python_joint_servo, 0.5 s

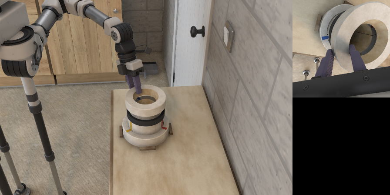R joints -99 103 86 130 76 66 -86, 606 153 186, 28 -19 -94, 78 -53 34, 34. Torso joints 658. Base. Camera 955 -824 971, -23 75 -62, 96 30 0
arm.servo_j([-1.732, 1.789, 1.493, 2.275, 1.329, 1.145, -1.508])
arm.gripper.move(0.034)
torso.move(0.658)
base.move(0.000, 0.000, 0.000)

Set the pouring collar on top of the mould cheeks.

arm.servo_j([-1.734, 1.780, 1.506, 2.284, 1.346, 1.130, -1.512])
arm.gripper.move(0.000)
